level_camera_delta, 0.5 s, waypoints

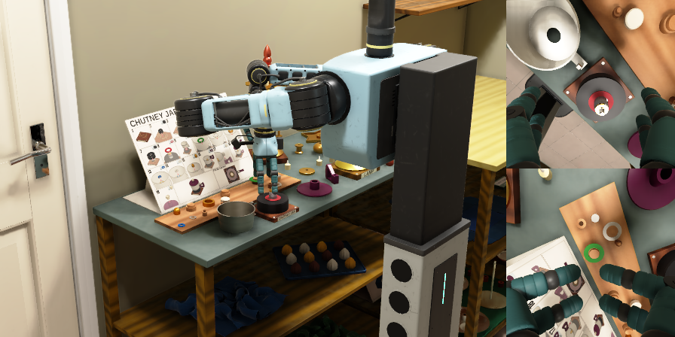R 9 758 2146, 0 100 0, 41 0 -91, 17, tips 19 -17 109, 19 16 109, -19 16 109, -19 -16 109. L 27 784 1923, 0 100 -1, -10 1 100, 112, tips 18 65 131, 19 -65 131, -19 -65 131, -19 65 131. Base. Camera 887, 0 36 93, 100 1 0

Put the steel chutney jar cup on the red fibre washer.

R500500500500500500499t500501499i500500500m500500500r500500500 L428509433501490500500t500500500i500499500m500500500r500500500
